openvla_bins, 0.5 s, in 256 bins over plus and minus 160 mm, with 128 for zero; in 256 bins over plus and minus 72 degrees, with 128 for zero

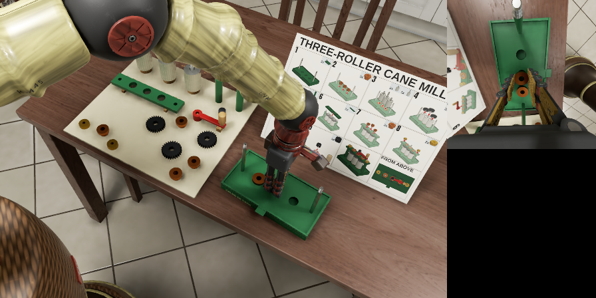R 134 83 966, -1 57 82, -58 66 -47, 30. Camera 898, 1 -57 -82

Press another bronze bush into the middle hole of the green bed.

128 134 135 128 127 127 47
